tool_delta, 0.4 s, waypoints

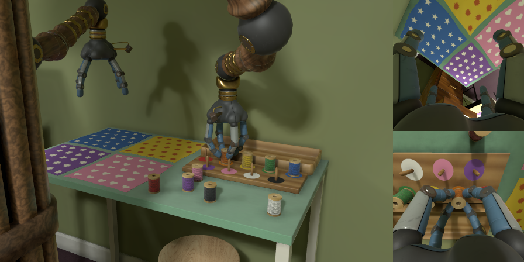R 101 396 1171, 0 100 0, -31 0 95, 32, tips 0 -25 178, 26 0 178, 0 26 178, -26 0 178. L -356 216 1371, 0 100 0, 89 0 -45, 195, tips 0 110 179, 110 0 179, 0 -110 179, -110 0 179. Base. Camera 1232, 0 27 96, 100 0 0

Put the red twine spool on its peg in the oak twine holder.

R500500500500500500509t500494500i506500500m500505500r494500500 L500500500 B500500500
